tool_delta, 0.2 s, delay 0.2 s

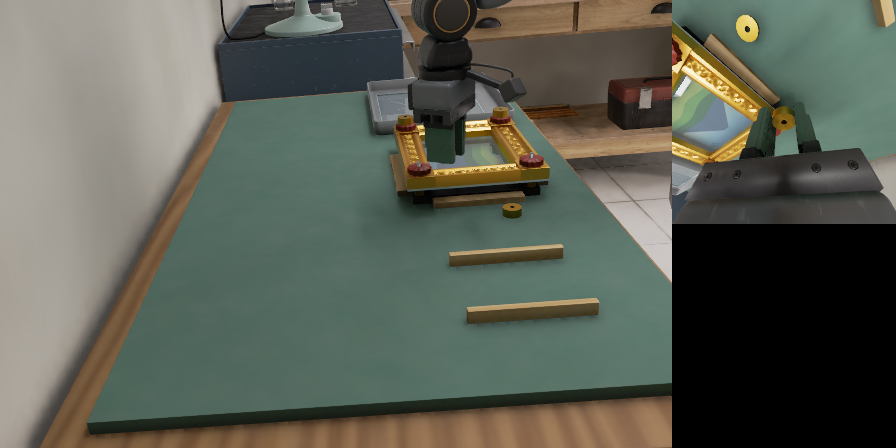R 125 335 942, 0 100 -1, -49 -1 -87, 26. Base. Camera 448, -3 42 91, 100 8 0

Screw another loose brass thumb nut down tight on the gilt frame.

R487493497500500406474
